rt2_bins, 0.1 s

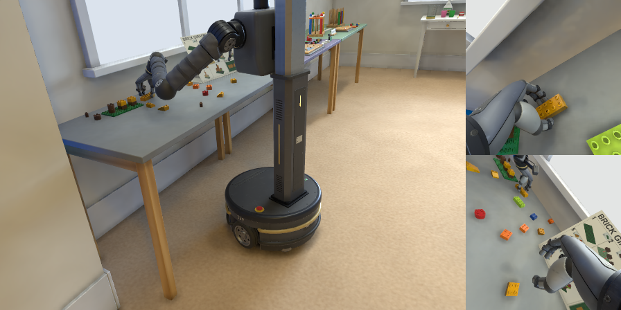R 469 -124 903, 0 0 -100, 70 71 0, 46, tips 15 16 124, 23 77 126, 6 77 125, -10 40 66, -21 40 59. L 588 341 781, 1 0 -100, -89 -45 -1, 34, tips 15 -21 125, 24 -70 126, 6 -70 126, -10 -40 66, -21 -39 60. Base. Camera -1044 1208 1266, 67 -60 -44, -69 -72 -6

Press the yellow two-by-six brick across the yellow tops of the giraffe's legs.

0 128 128 128 128 128 128 133 128 128 128 128 128 128 128 128 128 128 128 128 128 128 128 128 128 128 128 128 128 216 128 126 128 128 130 128 128 130 128 128 128 128 128 128 128 128 128 128
